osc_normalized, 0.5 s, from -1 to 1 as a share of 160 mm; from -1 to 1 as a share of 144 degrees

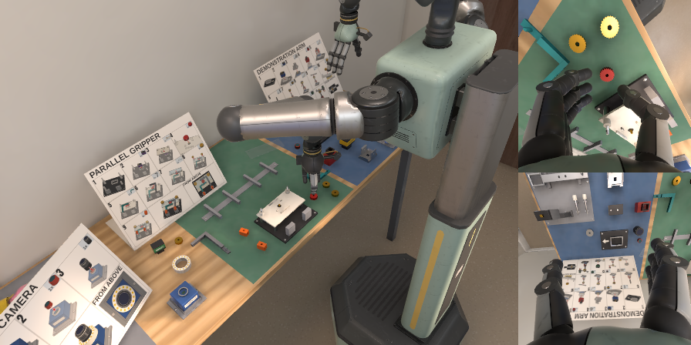R 449 -192 341, 0 0 -100, 0 100 0, 126, tips 0 -75 145, 23 74 147, 0 74 147, -23 74 147. L 322 164 62, -1 1 -100, -71 70 1, 38, tips 0 29 145, 23 -27 147, 0 -27 146, -23 -27 147. Base. Camera -354 989 1098, 56 -49 -67, -71 -70 -9

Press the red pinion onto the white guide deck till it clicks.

[-0.009, 0.016, 0.007, -0.001, -0.001, 0.000, -1.00, 0.000, 0.000, 0.000, 0.000, 0.000, 0.000, 0.000, 0.000, 0.000, 0.000, 0.000, 0.000, -0.007, 0.012, 0.000, -0.001, -0.001, 0.000, 0.39, 0.000, 0.000, 0.000, 0.000, 0.000, 0.000, 0.000, 0.000, 0.000, 0.000, 0.000, 0.000, 0.002, -0.003, 0.000]
